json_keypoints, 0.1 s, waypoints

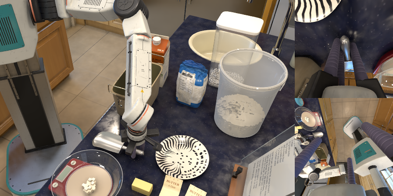R 431 -61 580, 0 0 -100, 0 -100 0, 116. L 629 429 23, -16 -1 -99, 79 -61 -12, 31. Camera 1307 256 963, -69 22 -69, 30 95 0
{"right": {"points": [431.1, -61.3, 700.2, 431.0, 6.6, 580.1, 430.9, -129.4, 580.3]}, "left": {"points": [647.7, 429.5, 141.8, 648.9, 413.1, 20.2, 608.6, 444.1, 26.4]}}

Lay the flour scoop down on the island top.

{"right": {"points": [431.2, -61.3, 700.1, 431.1, 6.7, 580.1, 431.0, -129.3, 580.1]}, "left": {"points": [647.1, 426.0, 141.4, 656.6, 405.4, 18.6, 601.9, 447.3, 26.9]}}
